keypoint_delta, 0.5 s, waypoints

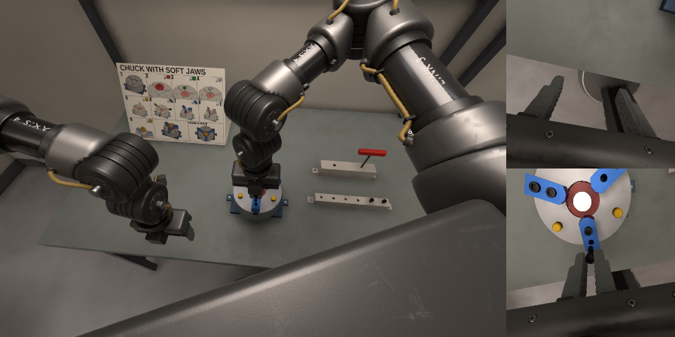R 8 514 267, 0 100 0, 100 0 -9, 11. L -199 537 162, 0 100 0, 100 0 -9, 69. Base. Head -17 56. Camera 1510, 0 83 56, 100 0 0

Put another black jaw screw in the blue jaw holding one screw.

R501517493511501510489501512 L500500500 B500500500
